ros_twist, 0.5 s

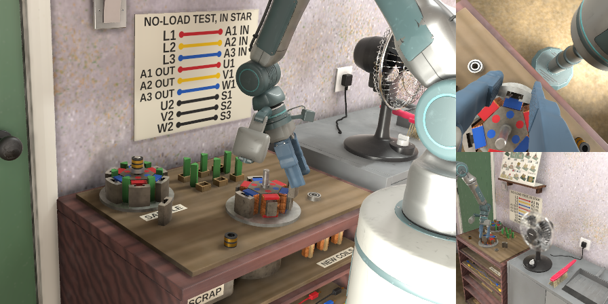R 403 -146 109, -40 -15 -90, -35 94 0, 47. Camera -204 929 604, 56 -75 -34, -79 -61 6

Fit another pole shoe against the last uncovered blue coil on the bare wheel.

twist: {linear: {x: 0.003, y: 0.000, z: -0.075}, angular: {x: 0.00, y: 0.00, z: 0.00}}
gripper: {position: 0.037}
